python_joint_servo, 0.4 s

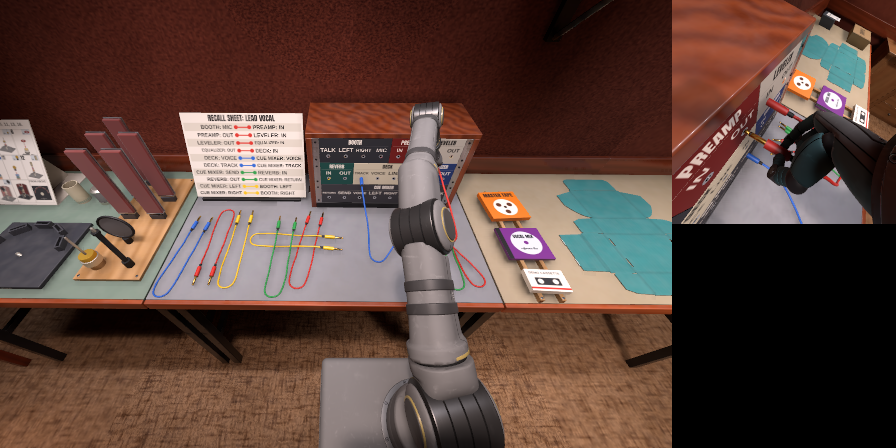R joints -10 58 -45 40 22 72 87, 669 -92 219, 35 31 -89, -4 -94 -34, 2, tips 16 27 90, 15 47 92, 5 37 53. Torso joints 561. Base. Head 0 49. Camera 18 159 711, 66 0 -75, 0 -100 0
arm.servo_j([-0.182, 1.007, -0.780, 0.696, 0.388, 1.256, 1.527])
arm.gripper.move(0.002)
arm.move_thumb(0.016, 0.027, 0.090)
arm.move_index(0.015, 0.047, 0.092)
arm.move_middle(0.005, 0.037, 0.053)
torso.move(0.561)
base.move(0.000, 0.000, 0.000)
head.move(-0.001, 0.851)

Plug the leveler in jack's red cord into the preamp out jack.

arm.servo_j([-0.171, 1.024, -0.779, 0.663, 0.393, 1.252, 1.553])
arm.gripper.move(0.000)
arm.move_thumb(0.016, 0.032, 0.088)
arm.move_index(0.016, 0.042, 0.090)
arm.move_middle(0.005, 0.038, 0.052)
